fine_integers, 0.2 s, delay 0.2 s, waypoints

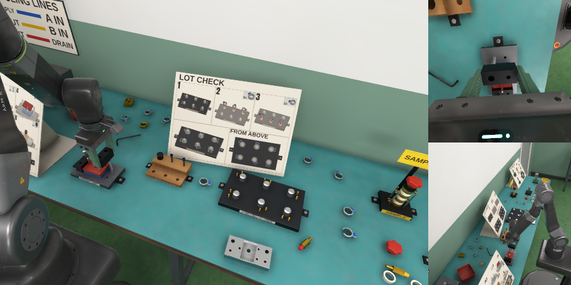R 395 79 103, 0 0 -100, -100 -1 0, 58. Base. Camera -40 -415 716, 70 23 -68, 36 -93 5
39454,7934,10325,-22317,22085,-3,5794,0,0,0

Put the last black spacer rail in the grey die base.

39447,7866,9853,-22351,22048,-16,4791,18,62,-4
